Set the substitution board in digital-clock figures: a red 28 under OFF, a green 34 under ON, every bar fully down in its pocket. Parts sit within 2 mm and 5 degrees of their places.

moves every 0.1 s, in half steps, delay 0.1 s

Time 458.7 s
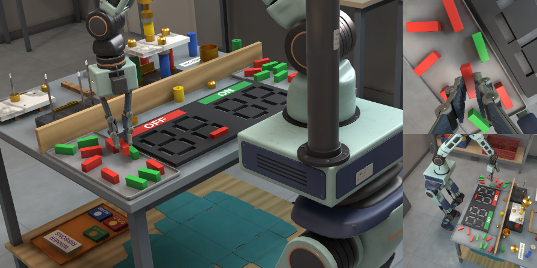C526 R443666600498600500590501544015e497533577

R595498562499482498500
R594500560499480498500
R595500559502480499500
R592502556502482499500
R584504554499484498500
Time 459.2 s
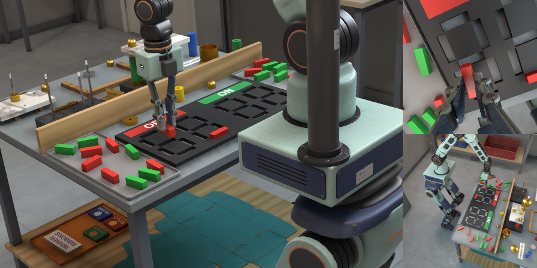C526 R466666615499600500581501558015e513527584

R575506549499484498500
R558514538502488499500
R540518525502492499500
R520518512
R506514504
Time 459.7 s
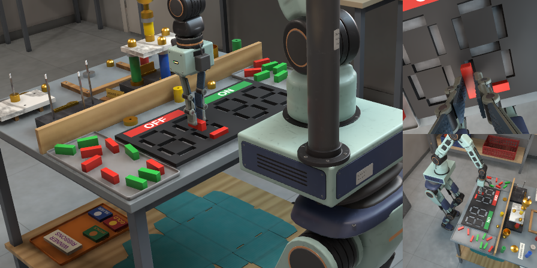C526 R485669626499600500573501568015e522527591

hold
R499502498
hold
hold
R500502500
R500508500
